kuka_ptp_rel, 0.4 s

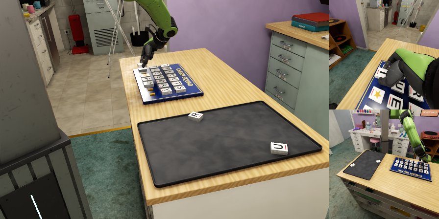R joints -50 72 45 52 109, 199 -642 948, 15 47 -87, 91 -41 -7, 16, tips 15 26 124, 15 69 125, 7 44 64, -10 42 57. Torso joints 850. Base. Camera -780 37 1344, 68 -55 -48, -65 -75 -7

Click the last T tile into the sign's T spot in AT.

PTP_REL {A1 0.04, A2 0.02, A3 -0.08, A4 -0.08, A5 0.03}
GRIP(0.9)
SET_base({forward -0.5, left 0.0, turn_left 0.19})
